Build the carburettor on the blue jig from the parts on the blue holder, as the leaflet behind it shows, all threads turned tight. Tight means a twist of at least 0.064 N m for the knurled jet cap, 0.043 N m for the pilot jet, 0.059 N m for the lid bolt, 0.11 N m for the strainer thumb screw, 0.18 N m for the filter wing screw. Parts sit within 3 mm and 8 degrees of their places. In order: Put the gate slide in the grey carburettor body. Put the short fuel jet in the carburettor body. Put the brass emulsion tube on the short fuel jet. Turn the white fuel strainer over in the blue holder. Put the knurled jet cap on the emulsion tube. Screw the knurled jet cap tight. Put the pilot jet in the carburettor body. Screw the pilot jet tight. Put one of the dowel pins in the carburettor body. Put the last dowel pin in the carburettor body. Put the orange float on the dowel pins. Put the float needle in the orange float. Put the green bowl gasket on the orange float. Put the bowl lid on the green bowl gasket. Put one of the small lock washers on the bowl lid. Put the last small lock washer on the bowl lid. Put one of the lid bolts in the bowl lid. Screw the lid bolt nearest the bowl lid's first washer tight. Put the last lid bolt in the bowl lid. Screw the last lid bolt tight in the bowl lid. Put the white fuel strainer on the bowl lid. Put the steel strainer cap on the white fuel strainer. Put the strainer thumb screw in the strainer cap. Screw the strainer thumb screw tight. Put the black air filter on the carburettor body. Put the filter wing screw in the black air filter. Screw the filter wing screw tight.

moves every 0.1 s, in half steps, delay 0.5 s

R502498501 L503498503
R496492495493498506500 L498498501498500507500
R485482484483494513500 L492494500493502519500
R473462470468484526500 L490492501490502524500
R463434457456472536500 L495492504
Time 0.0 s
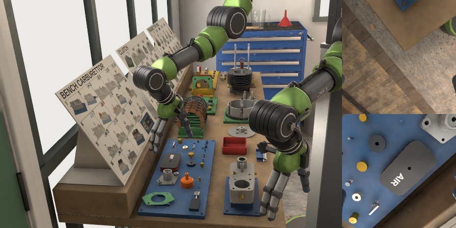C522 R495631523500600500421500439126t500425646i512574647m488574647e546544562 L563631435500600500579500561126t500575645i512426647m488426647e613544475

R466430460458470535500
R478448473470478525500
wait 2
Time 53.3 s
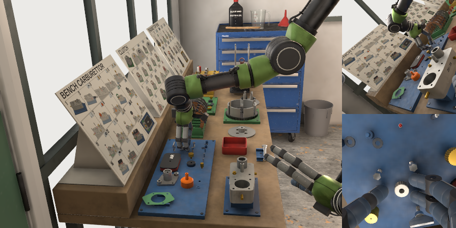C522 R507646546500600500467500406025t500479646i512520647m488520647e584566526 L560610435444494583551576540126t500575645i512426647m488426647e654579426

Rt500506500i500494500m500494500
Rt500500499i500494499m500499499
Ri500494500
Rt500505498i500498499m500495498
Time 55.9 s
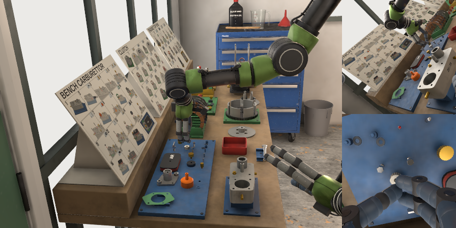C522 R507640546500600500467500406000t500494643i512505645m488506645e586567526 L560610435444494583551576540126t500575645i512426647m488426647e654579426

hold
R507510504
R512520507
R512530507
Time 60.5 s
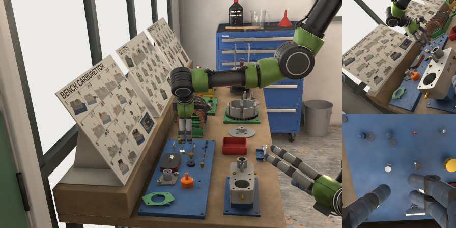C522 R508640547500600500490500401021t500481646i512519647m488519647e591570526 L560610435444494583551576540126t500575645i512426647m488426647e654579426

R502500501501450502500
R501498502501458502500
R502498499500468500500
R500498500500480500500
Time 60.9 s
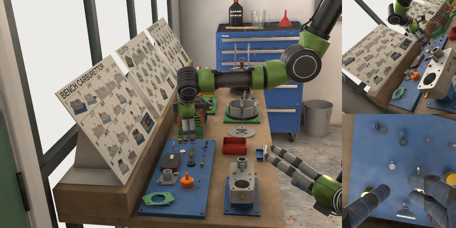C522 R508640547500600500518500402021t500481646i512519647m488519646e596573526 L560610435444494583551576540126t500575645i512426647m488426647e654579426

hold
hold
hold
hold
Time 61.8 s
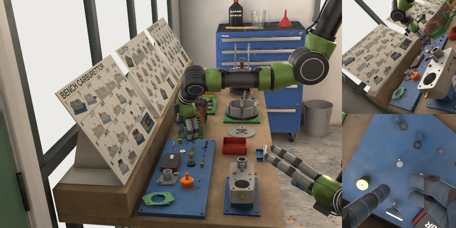C522 R507640547500600500548500412021t500481646i512519647m488519646e602575527 L560610435444494583551576540126t500575645i512426647m488426647e654579426

R487504529
hold
hold
R502498499502500499500
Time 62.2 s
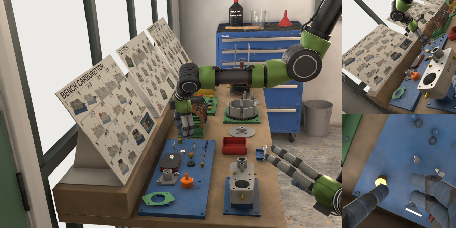C522 R504639554500600500540500409025t500479646i512521647m488520647e597573528 L560610435444494583551576540126t500575645i512426647m488426647e654579426

hold
hold
R502500499500492500500
R502500499500486500500
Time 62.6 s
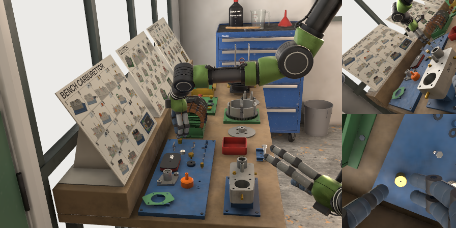C522 R501640559499600500535500407025t500479646i512521647m488520647e592571531 L560610435444494583551576540126t500575645i512426647m488426647e654579426

R502500501500486500500
R502498499
hold
hold
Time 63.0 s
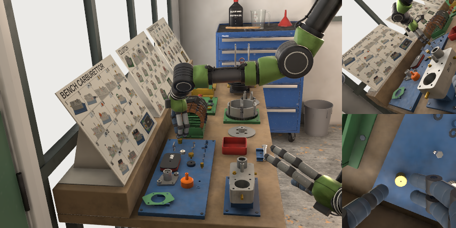C522 R501640559500600500536500407025t500479646i512521647m488521647e592571531 L560610435444494583551576540126t500575645i512426647m488426647e654579426

hold
hold
hold
hold
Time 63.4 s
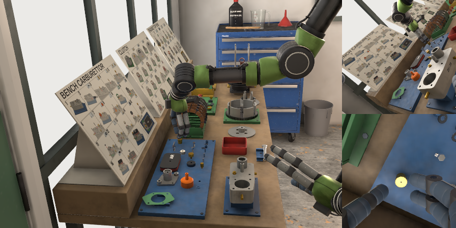C522 R501640559500600500542500409025t500479646i512521647m488521647e593571531 L560610435444494583551576540126t500575645i512426647m488426647e654579426

hold
R502508499
R502520499
R502528499
R502530499
R502526499
R504520499
hold
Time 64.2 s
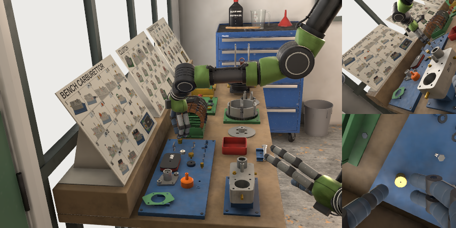C522 R501641559500600500542500409025t500479646i512521647m488521647e593571531 L560610435444494583551576540126t500575645i512426647m488426647e654579426

hold
R502500499
Rt500505500i500495500m500496500
Rm500495500
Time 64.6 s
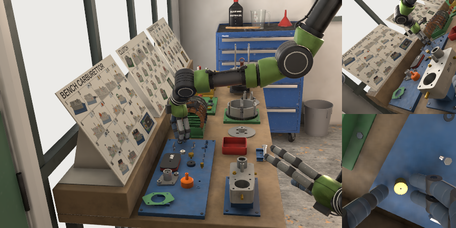C522 R501645559500600500542500409025t500479646i512521647m488521647e592571531 L560610435444494583551576540126t500575645i512426647m488426647e654579426

Rt500505500i500494500
Rt500505500i500494500m500495500
Rt500505500i500494500m500495500
Rt500505500i500494500m500495500
Rt500506500i500494500m500495500
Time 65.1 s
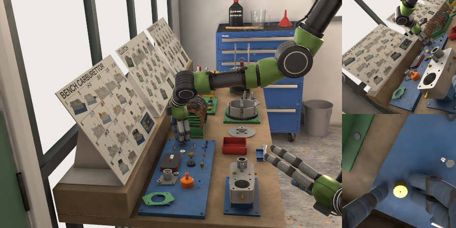C522 R501646559500600500542500409024t500479646i512520647m488520647e592571531 L560610435444494583551576540126t500575645i512426647m488426647e654579426

Rt500500499i500499499m500495500
Rt500504498i500496498m500498499
Rt500507497i500494497m500496498
Rt500510496i500493497m500496497
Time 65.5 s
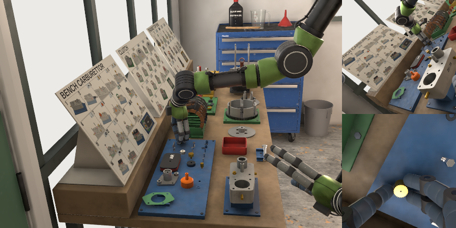C522 R501646559500600500542500409011t500486646i512513647m488514647e592571531 L560610435444494583551576540126t500575645i512426647m488426647e654579426

Rt500507497i500494498m500497498
hold
R502492499t500506498m500496499
R502486499
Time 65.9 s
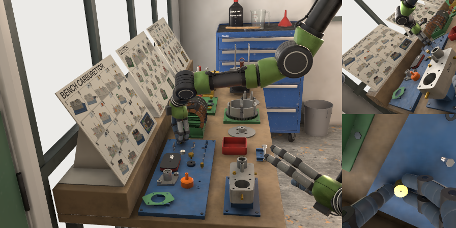C522 R501646559500600500542500409008t500486646i512512647m488511647e592571531 L560610435444494583551576540126t500575645i512426647m488426647e654579426

R502476499
R502470499
R502474499
hold
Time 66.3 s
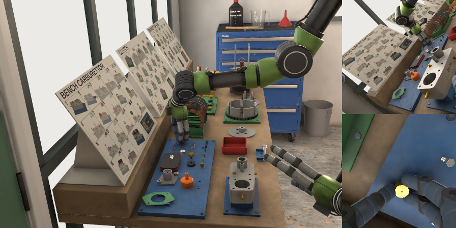C522 R501646559500600500542500409006t500488645i512512647m488512646e592571531 L560610435444494583551576540126t500575645i512426647m488426647e654579426

hold
hold
R502498499
hold
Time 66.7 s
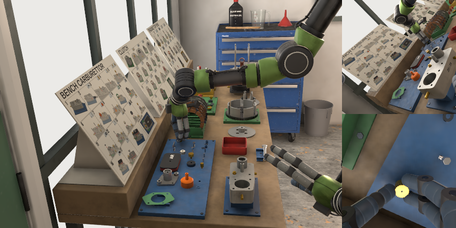C522 R501644559500600500542500409007t500488645i512512647m488512647e593571531 L560610435444494583551576540126t500575645i512426647m488426647e654579426

R503496497
R510484485
R517470466
R530460437499502498500
R541454411498504499500
R549454394498508499500i500493497m500495498
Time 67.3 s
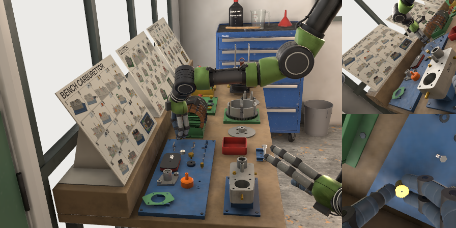C522 R501642559500600500542500409007t500488645i512512647m488512647e593571531 L560610435444494583551576540126t500575645i512426647m488426647e654579426

R552456385498508499500i500492497m500494498
R553460383498510499500t500508497i500491497
R555462380498510499500
R555466380498512499500
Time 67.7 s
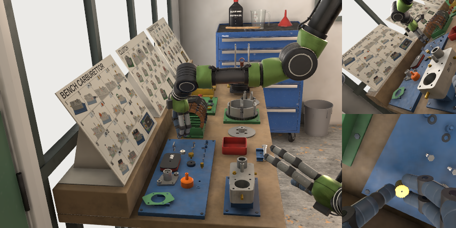C522 R503639555500600500542500409007t500488645i512512647m488512647e596573529 L560610435444494583551576540126t500575645i512426647m488426647e654579426

R557468379498512499500
R556470378498512499500
R556472378496510499500
R556474378496510499500
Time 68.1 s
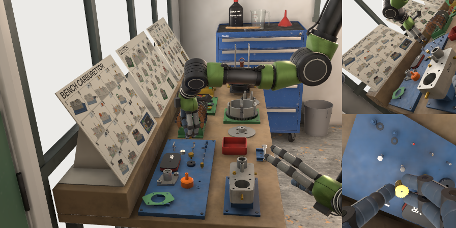C522 R510632538500600499538499407006t500488645i512512647m488511646e603576524 L560610435444494583551576540126t500575645i512426647m488426647e654579426

R554476378496510499500
R556482378498510499500
R556486378498510499500
R556494378498508499500
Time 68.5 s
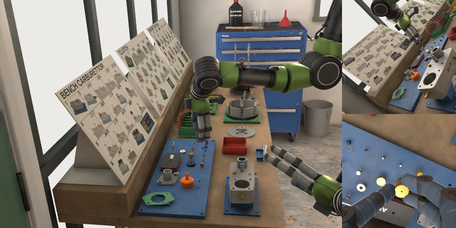C522 R519627520500600499532499405006t500488645i512511647m488511646e609578520 L560610435444494583551576540126t500575645i512426647m488426647e654579426

R555502380498508499500
R545516404
R534524430
R520522461
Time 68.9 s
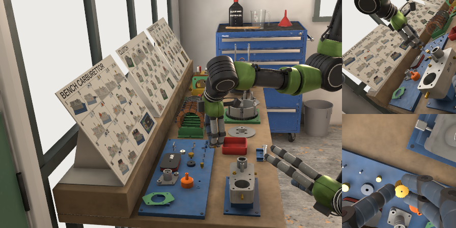C522 R527623501500600497527497404006t500488645i512511647m488511646e612578516 L560610435444494583551576540126t500575645i512426647m488426647e654579426

Rt500506498i500494497m500496498
hold
hold
hold
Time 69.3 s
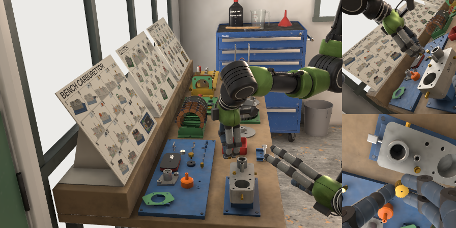C522 R535623482500600497523497403006t500488645i512511647m488511646e613578511 L560610435444494583551576540126t500575645i512426647m488426647e654579426

hold
hold
hold
R501500504
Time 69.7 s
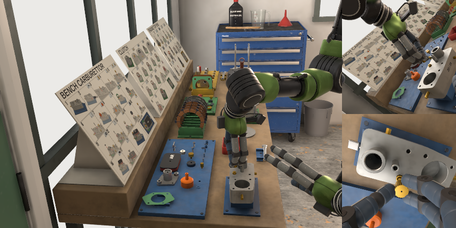C522 R538626477500600496522496403006t500488646i512512647m488511646e613578510 L560610435444494583551576540126t500575645i512426647m488426647e654579426

hold
hold
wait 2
R502508501
R502516501
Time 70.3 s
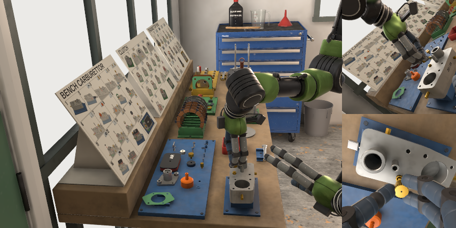C522 R538626477500600496522496403006t500488646i512512647m488511646e613578510 L560610435444494583551576540126t500575645i512426647m488426647e654579426

R502520501
R502518499
R502516499
R502514499
R502510501
R502506501
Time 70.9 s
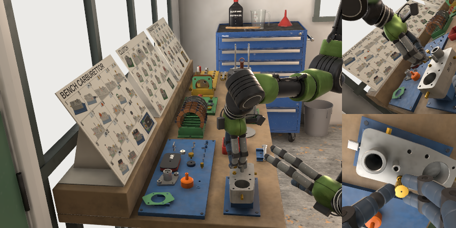C522 R538627477500600496522496403006t500488646i512512647m488511646e613578510 L560610435444494583551576540126t500575645i512426647m488426647e654579426

hold
hold
hold
Rt500505498i500495498m500497499
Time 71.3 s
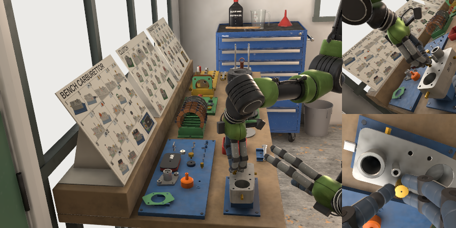C522 R538630477500600496522496403006t500488646i512512647m488511646e613578510 L560610435444494583551576540126t500575645i512426647m488426647e654579426

Rt500502500i500498500m500499500
Rt500499500i500501500m500501500
R502500501t500498500i500502500m500502500
Rt500497499i500503499m500503499
Rt500496500i500504500m500504500
Rt500493500i500507500m500508500
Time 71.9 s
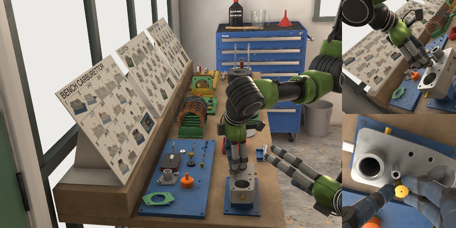C522 R538631477500600496522496403006t500488646i512512647m488511646e613578510 L560610435444494583551576540126t500575645i512426647m488426647e654579426

Ri500505500
Rm500504500
hold
R500498500
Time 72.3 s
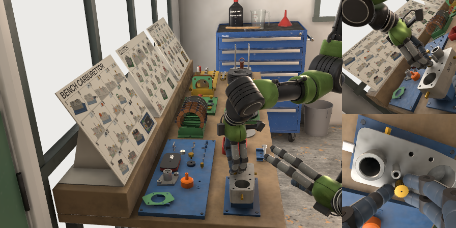C522 R538631477500600496522496403011t500486646i512514647m488513646e613578510 L560610435444494583551576540126t500575645i512426647m488426647e654579426

R500492500
R502486499500498500500t500496500i500504500m500504500
R501482498500492500500t500492500i500508500m500508500
R502484493500484500500i500508500
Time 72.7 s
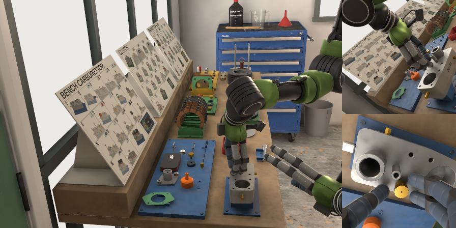C522 R538631477500600496522496403024t500479646i512520647m488520646e614578510 L560610435444494583551576540126t500575645i512426647m488426647e654579426

R503488489502472501500
R504490484502462501500
R503492482502456501500
R503492482502452501500
R502494485502452501500
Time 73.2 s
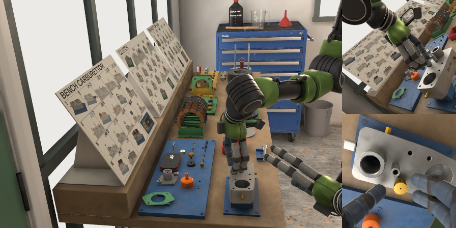C522 R538629477500600496524496403033t500474646i512524647m488525646e613578510 L560610435444494583551576540126t500575645i512426647m488426647e654579426

R504494484502452501500
R503496482502452501500
R503498482502452501500
R501500483502460501500
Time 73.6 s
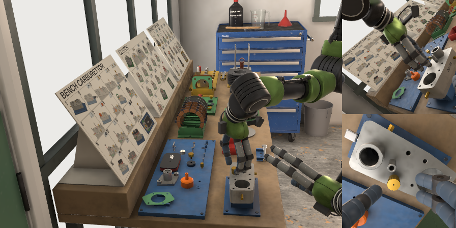C522 R538628475501600497542497409040t500471646i512528647m488528646e615578510 L560610435444494583551576540126t500575645i512426647m488426647e654579426

R502502485501470502500
R503502489501482502500
hold
hold
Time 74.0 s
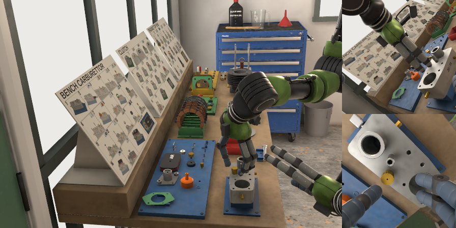C522 R538627472501600499564499424040t500471646i512528647m488528646e617579511 L560610435444494583551576540126t500575645i512426647m488426647e654579426

hold
hold
R507514496
R513526494
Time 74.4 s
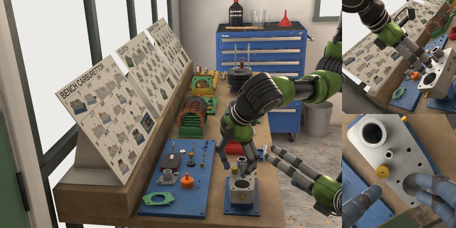C522 R538628469500600500576500435040t500471646i512528647m488528646e619579512 L560610435444494583551576540126t500575645i512426647m488426647e654579426

R517526501
R516516512
R519506524
R523502531
R527500528
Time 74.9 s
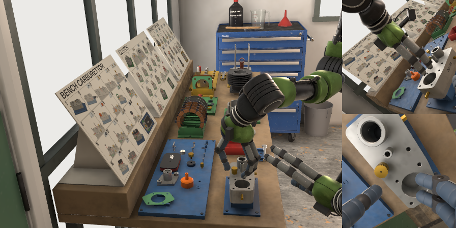C522 R538629469500600500577500436040t500471646i512528647m488528646e619579512 L560610435444494583551576540126t500575645i512426647m488426647e654579426

R530502525
R537502514t500505499
R535502506t500509498
R512498519t500512498
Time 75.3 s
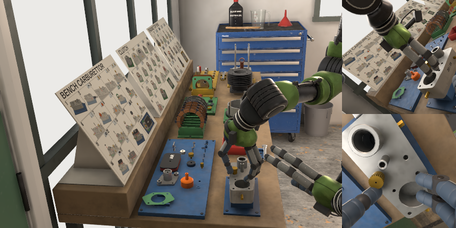C522 R540631470499600500577500436040t500471646i512528647m488528646e621579513 L560610435444494583551576540126t500575645i512426647m488426647e654579426

R481496535499500498500t500515498
R449494517t500514498
R436494487t500509498
R463500457t500499500
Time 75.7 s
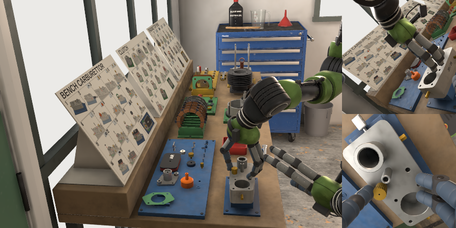C522 R543631473499600500577501436050t500461647i512528647m488528646e624580516 L560610435444494583551576540126t500575645i512426647m488426647e654579426

R500504444t500495501
R524504462
R528502490t500496501
R528500517
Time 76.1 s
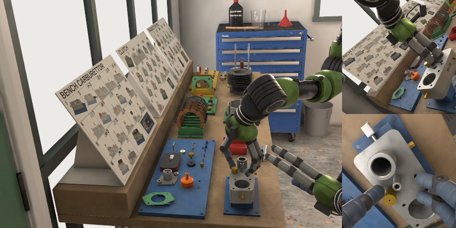C522 R541631477500600500577500436036t500475644i512528647m488528646e625580517 L561610435444494582551576540126t500575645i512426647m488426647e654579426

R525500530
R525500528
R530502525
R537502512t500505499
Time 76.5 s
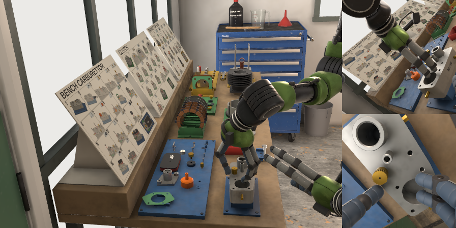C522 R539632469500600500577500436039t500472645i512528647m488528646e620579512 L560610435444494583551576540126t500575645i512426647m488426647e654579425

R535500506t500509499
R512498519t500512499
R481496535t500515498
R449494517t500514498
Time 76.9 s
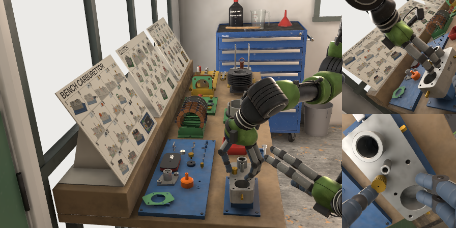C522 R541631472499600500577500436046t500465646i512528647m488528646e622580515 L560611434444494582551576540126t500575645i512426647m488426647e654579425

R436494487t500509498
R463500457t500499500
R500504444t500495501
R524504462
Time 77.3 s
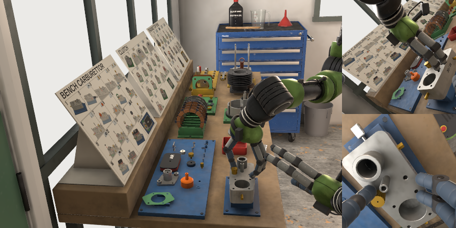C522 R545631475500600500577500436044t500467646i512528647m488528646e626580517 L560610435444494583551577540126t500575645i512426647m488426647e654579426

R528502490t500496501
R526500518
R525500528
R527500528
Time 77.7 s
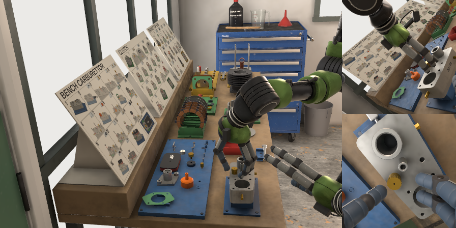C522 R537631473500600500577500436035t500476644i512528647m488528646e620579514 L560610435444494582551576540126t500575645i512426647m488426647e654579425

R530502525
R537502514t500505499
R535502506t500509499
R512498519t500512498
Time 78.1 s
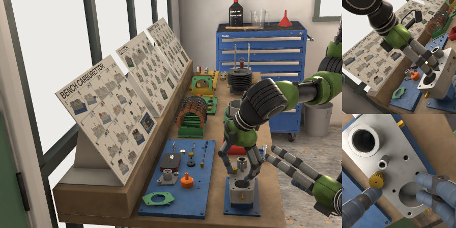C522 R540631470499600500577500436041t500470646i512528647m488528646e621579513 L560610435444494582551576540126t500575645i512426647m488426647e654579426

R481496535t500515498
R449494519t500515497
R436494487t500509498
R463500457t500499500
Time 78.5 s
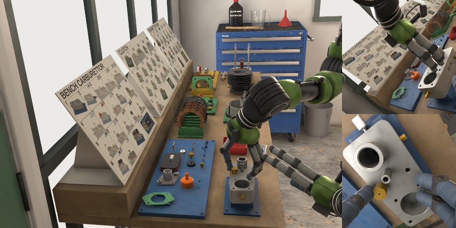C522 R543631473499600500577500436050t500461646i512528647m488528646e624580516 L560610435444494583551576540126t500575645i512426647m488426647e654579426

R500504442t500495501
R524504462t500494502
R528502490t500496501
R526500518
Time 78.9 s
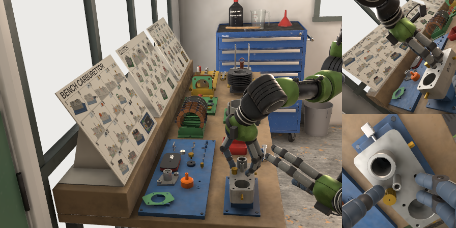C522 R539631476500600500577500436034t500477644i512528647m488528646e622580515 L560610435444494582551576540126t500575645i512426647m488426647e654579425

R525500530
R525500528
R530502525
R537502512t500505499
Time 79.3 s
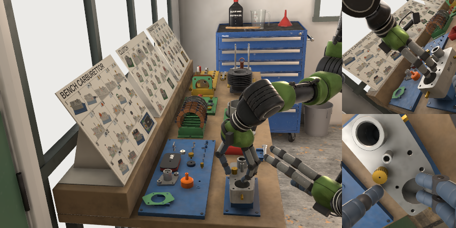C522 R539632469500600500577500436039t500472645i512528647m488528646e619579512 L560610435444494583551576540126t500575645i512426647m488426647e654579425

R535500506t500509499
R512498519t500512499
R481496535t500515498
R449494519t500514498
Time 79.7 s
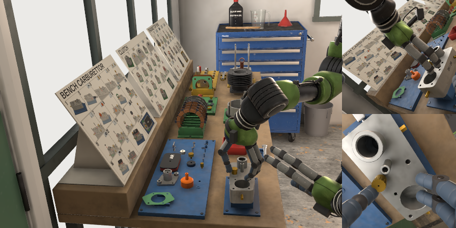C522 R541631472499600500577500436046t500465646i512528647m488528646e622580515 L560611434444494582551576540126t500575645i512426647m488426647e654579425

R436494487t500509498
R463500457t500499500
R500504444t500495501
R524504462
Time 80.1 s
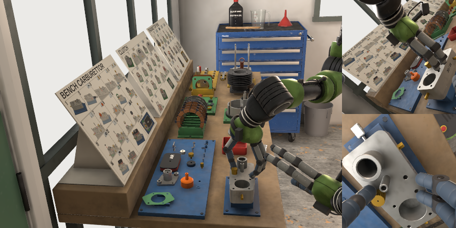C522 R545631475500600500577500436045t500466646i512528647m488528646e626580517 L560610435444494583551577540126t500575645i512426647m488426647e654579426

R528502490
R527500515
R525500528t500499500
R527500528
